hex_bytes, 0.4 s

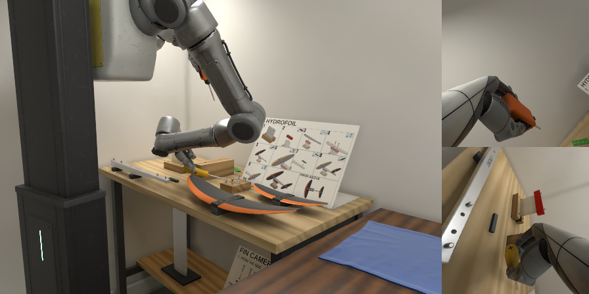R -112 327 1351, 54 84 11, -18 -1 98, 24, tips 15 29 134, 26 71 135, 7 69 135, -11 46 60. L -79 -92 1572, 30 92 26, -81 39 -44, 36, tips 14 -23 134, 25 -75 135, 7 -75 136, -12 -70 131. Base. Camera 391, 0 17 99, 100 0 0

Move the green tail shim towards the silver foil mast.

8B97FF8F67DE6897C5E83800800800800800800800800800800800800800800800800800800CBB800800800800800800800800800800800800800800800
